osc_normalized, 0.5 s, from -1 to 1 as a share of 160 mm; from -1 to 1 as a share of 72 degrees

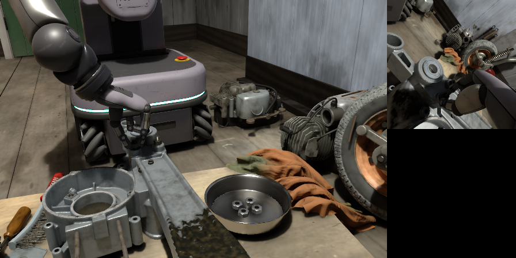R 536 -99 209, 0 0 -100, 3 100 0, 2, tips 13 28 104, 13 50 106, 6 37 55, -8 35 48. Camera 1096 -178 465, -87 30 -39, 34 94 -4

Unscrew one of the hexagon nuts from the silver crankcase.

[-0.013, -0.009, -0.004, 0.009, -0.001, -0.613, 0.80, 0.006, -0.071, 0.014, -0.004, 0.064, 0.015, 0.001, -0.002, 0.000, 0.000, -0.005, 0.000]
